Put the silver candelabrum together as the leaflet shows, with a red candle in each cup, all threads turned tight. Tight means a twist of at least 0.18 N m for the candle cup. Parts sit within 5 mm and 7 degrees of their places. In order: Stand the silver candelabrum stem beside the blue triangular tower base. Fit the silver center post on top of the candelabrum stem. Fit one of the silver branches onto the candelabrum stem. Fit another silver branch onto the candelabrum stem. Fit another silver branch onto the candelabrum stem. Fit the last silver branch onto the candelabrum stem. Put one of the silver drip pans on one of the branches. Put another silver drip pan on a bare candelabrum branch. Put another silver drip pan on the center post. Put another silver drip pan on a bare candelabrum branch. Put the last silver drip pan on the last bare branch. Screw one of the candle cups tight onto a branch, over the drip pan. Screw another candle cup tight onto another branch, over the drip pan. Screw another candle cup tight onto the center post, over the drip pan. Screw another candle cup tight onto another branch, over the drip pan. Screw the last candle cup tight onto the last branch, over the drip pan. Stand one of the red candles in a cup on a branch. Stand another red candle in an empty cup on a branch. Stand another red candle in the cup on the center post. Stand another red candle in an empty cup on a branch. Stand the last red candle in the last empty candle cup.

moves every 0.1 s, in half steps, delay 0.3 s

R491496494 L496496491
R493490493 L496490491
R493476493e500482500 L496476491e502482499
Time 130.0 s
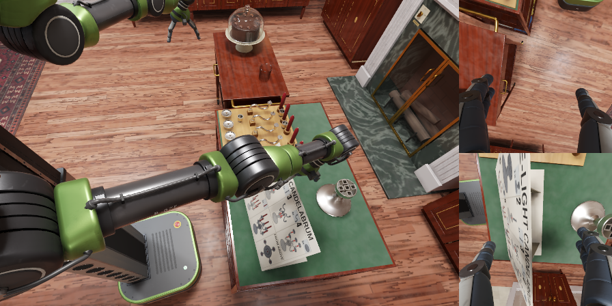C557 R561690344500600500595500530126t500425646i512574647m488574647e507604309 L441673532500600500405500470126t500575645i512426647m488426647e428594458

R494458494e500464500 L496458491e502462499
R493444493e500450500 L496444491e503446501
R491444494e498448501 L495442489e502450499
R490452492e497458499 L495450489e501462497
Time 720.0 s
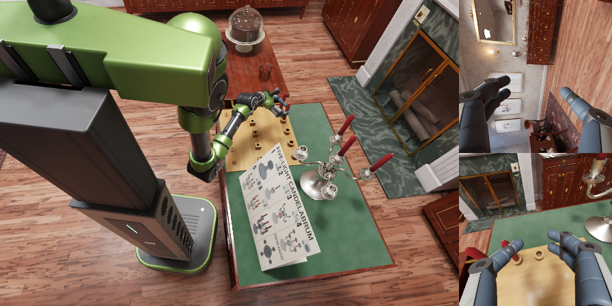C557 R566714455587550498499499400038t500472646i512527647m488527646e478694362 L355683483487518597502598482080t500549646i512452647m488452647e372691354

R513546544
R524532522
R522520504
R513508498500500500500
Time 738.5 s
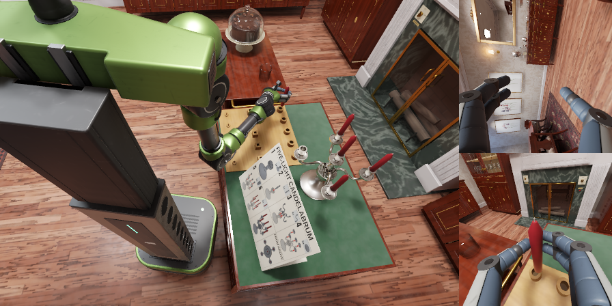C557 R573712480580534550553500415013t500486644i512515646m488516647e484693370 L355683483487518597502598482080t500549646i512452647m488452647e372691353

R496428375503550498500
R498430374502550499500
R497430372502552499500
R498432371501552497500
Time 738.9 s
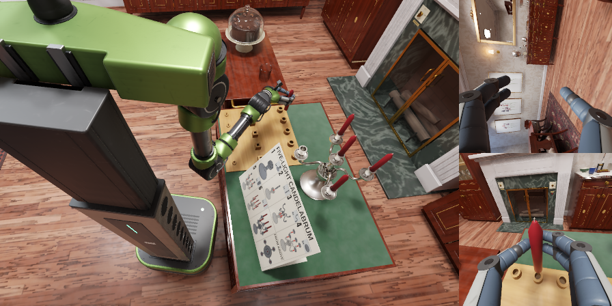C557 R573700460590534527528501404013t500486644i512515646m488516647e476694360 L355683483487518598502598482080t500549646i512452647m488452647e372691353

R498432371501552497500
R500432370501552497500
R500434370501554497500
R501434372501554497500
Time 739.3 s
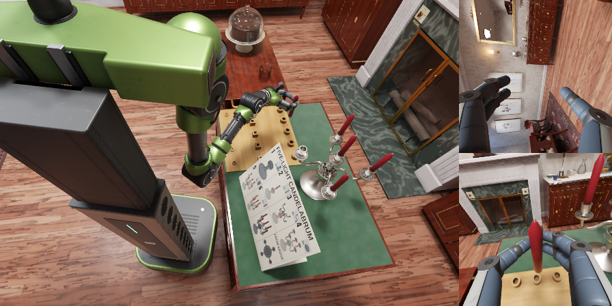C557 R573689439594533501501501400013t500486644i512515646m488516647e472693353 L355683483487518598502598482080t500549646i512452647m488452647e372691354

R499436373500554500500
R501438372500552500500
R499440373500552500500
R501444375499550498500
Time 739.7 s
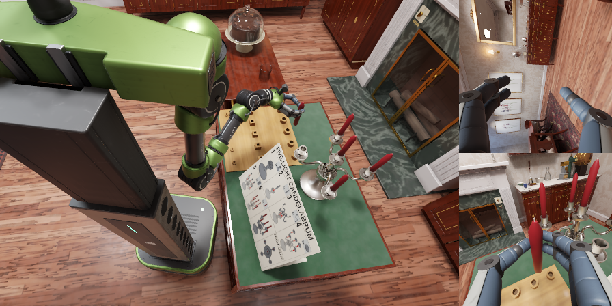C557 R573678417591532474472502404013t500486644i512515646m488516647e470692351 L355683483487518598502598482080t500549646i512452647m488452647e372691354

R501452382497548499500
R502462395497544499500
R502480417498534501500
R501502444500524500500
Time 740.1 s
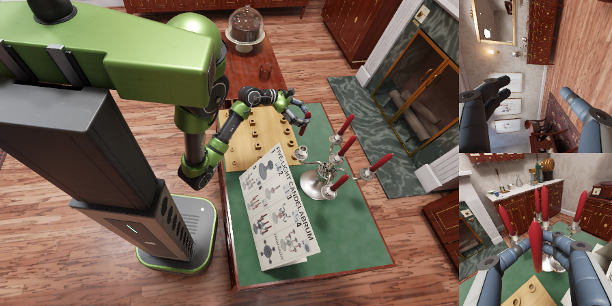C557 R573668396580532450447502416013t500486644i512515646m488516647e469693352 L355683483487518598502598482080t500549646i512452647m488452647e372691354

R501512468
R501512483
R500506493
R501502497498502501500
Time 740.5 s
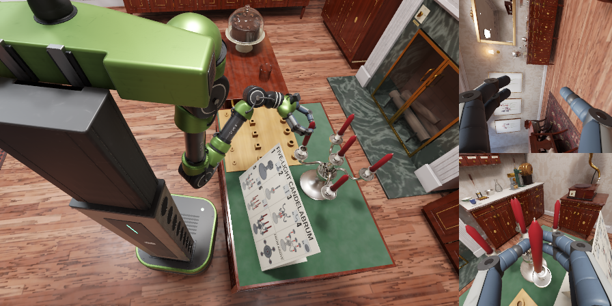C557 R573667385572532438434502425013t500486644i512515646m488516647e469693353 L355683483487518598502598482080t500549646i512452647m488452647e372691354

hold
hold
R499500498t500513495i500486494
hold
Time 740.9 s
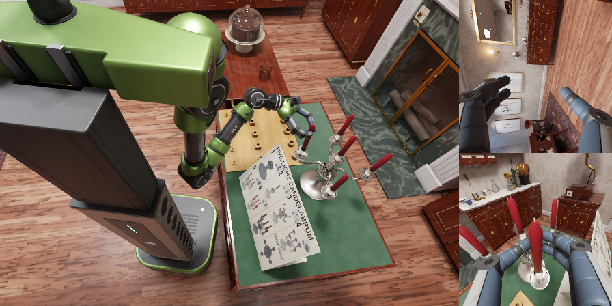C557 R573668384571532437433502426013t500486644i512515646m488516647e469693353 L355683483487518598502598482080t500549646i512452647m488452647e372691354

hold
hold
R499500498
hold
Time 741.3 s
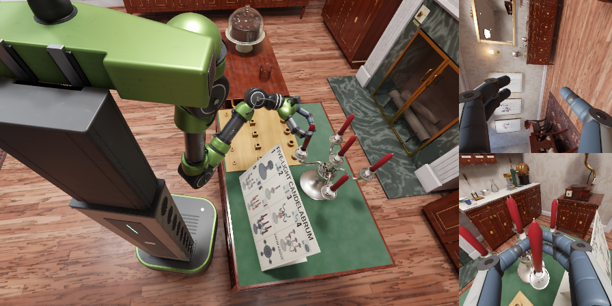C557 R573668384570532437433501426013t500485644i512515646m488516647e469693353 L355683483487518598502598482080t500549646i512452647m488452647e372691354

hold
R500504500
R503508501499500503500
R504510502
R504510502501498504500
R503508501499498503500
R500508500
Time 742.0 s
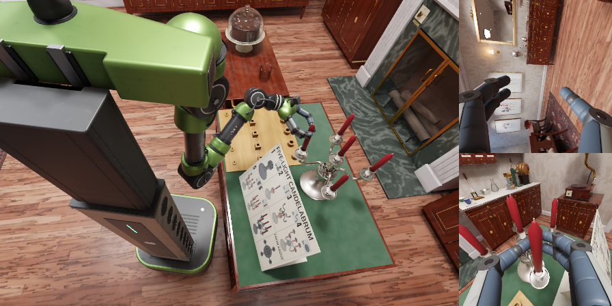C557 R573669385570532436433500426013t500485644i512515646m488516647e469693353 L355683483487518598502598482080t500549646i512452647m488452647e372691354

R499508498
R499510498
R501512497
R501512497
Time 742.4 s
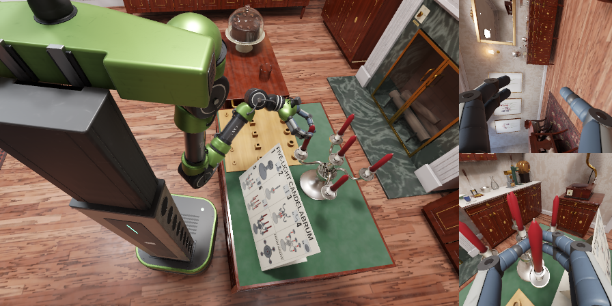C557 R574671385570533437433499425013t500485644i512515646m488516647e469693353 L355683483487518598502598482080t500549646i512452647m488452647e372691354

hold
hold
hold
hold
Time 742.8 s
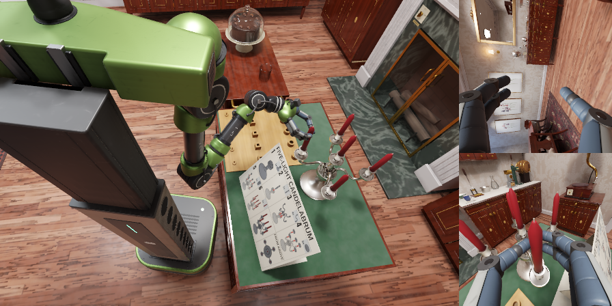C557 R574673385570533437433499425013t500485644i512515646m488516647e468693352 L355683483487518598502598482080t500549646i512452647m488452647e372691354

R499508498
R499516498
R499522498
R501522497
R502520499
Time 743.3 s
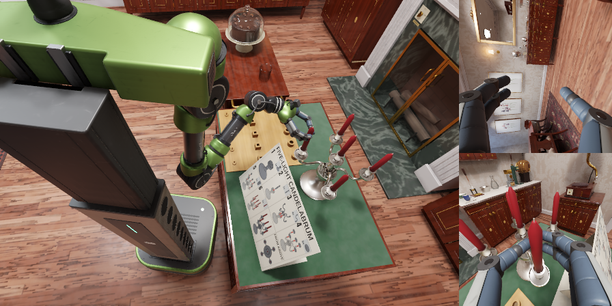C557 R574674385570533437433499425013t500485644i512515646m488516647e468692352 L355683483487518598502598482080t500549646i512452647m488452647e372691354

R501516497t500510496i500490496m500488495
Rt500503499i500497499m500496499
R499504498t500499500i500501500m500501500
Rt500498500i500502500m500502500
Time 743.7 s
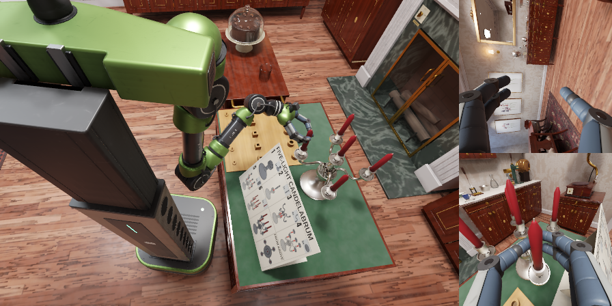C557 R574677385570533437433499425014t500485644i512515646m488516647e467692351 L355683483487518598502598482080t500549646i512452647m488452647e372691354

Rt500497500i500503500m500503500
Rt500496500i500504500m500504500
Rt500494500i500506500m500506500
Rt500494500
hold
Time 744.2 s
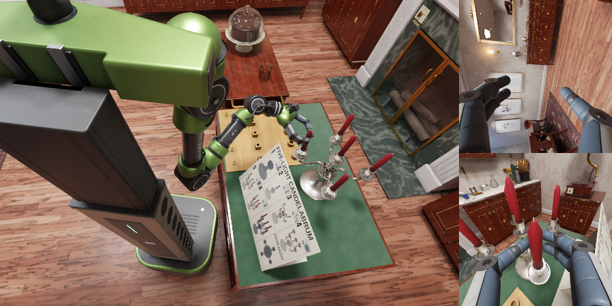C557 R574678385570533437433499425021t500481645i512518646m488519647e466692351 L355683483487518598502598482080t500549646i512452647m488452647e372691354

Rt500498501
hold
hold
R499478498i500501500
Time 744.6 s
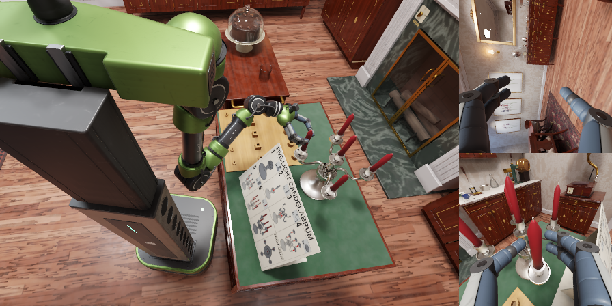C557 R574678385570533437433499425031t500475645i512523646m488524647e466692351 L355683483487518598502598482080t500549646i512452647m488452647e372691354

R497454499
R497424499
R498404501
R502390511
R509388521
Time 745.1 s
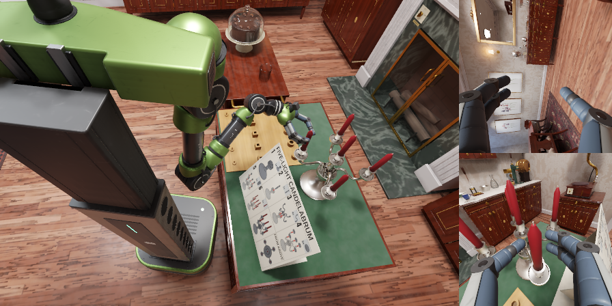C557 R574674385570533437433499425032t500475646i512524646m488524647e468693352 L355683483487518598502598482080t500549646i512452647m488452647e372691354

R513398527
R516414528
R513432523
R509448518
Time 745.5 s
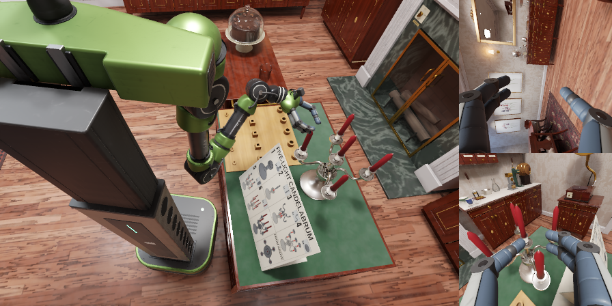C557 R575656387570533437433499425032t500475646i512524646m488524647e480694364 L355683483487518598502598482080t500549646i512452647m488452647e372691354

R504466509
R502482503
hold
hold
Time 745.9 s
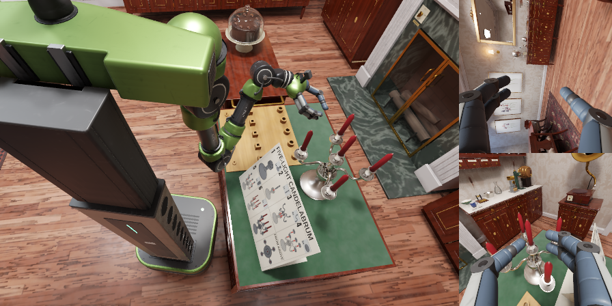C557 R577646391570533437433499425032t500475646i512524646m488524647e488693373 L355683483487518597502598482080t500549646i512452647m488452647e372691354

hold
hold
hold
hold
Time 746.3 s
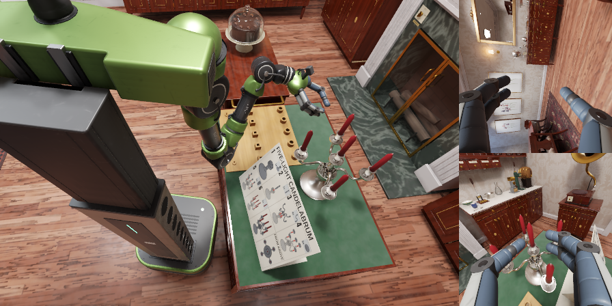C557 R577644392570533437433499425032t500475646i512524646m488524647e489692374 L355683483487518597502598482080t500549646i512452647m488452647e372691354

hold
hold
hold
hold
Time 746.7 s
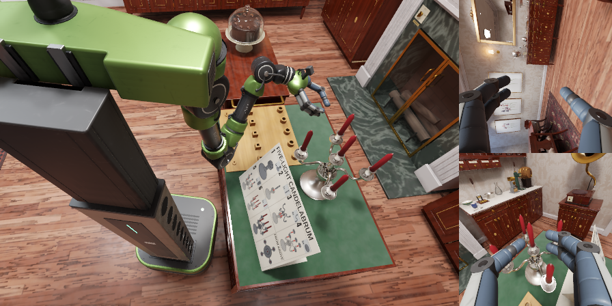C557 R577644392570533437433499425032t500475646i512524646m488524647e489692374 L355683483487518597502598482080t500549646i512452647m488452647e372691354

hold
hold
hold
hold
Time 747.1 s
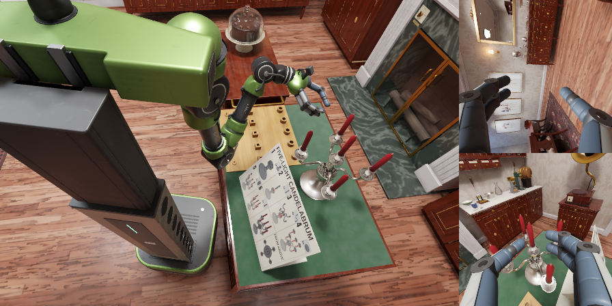C557 R577644392570533437433499425032t500475646i512524646m488524647e489692374 L355683483487518597502598482080t500549646i512452647m488452647e372691354

done
